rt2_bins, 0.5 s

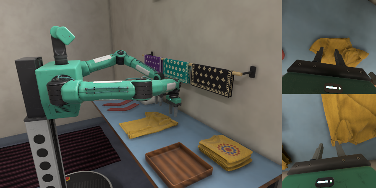R 731 -99 112, 0 1 -100, -25 97 1, 41. L 702 133 104, -1 0 -100, 45 -89 0, 39. Base. Camera 278 -1190 637, 20 93 -31, 98 -22 -3

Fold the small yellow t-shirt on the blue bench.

0 152 150 101 128 129 128 171 143 124 101 128 126 148 172 128 128 128
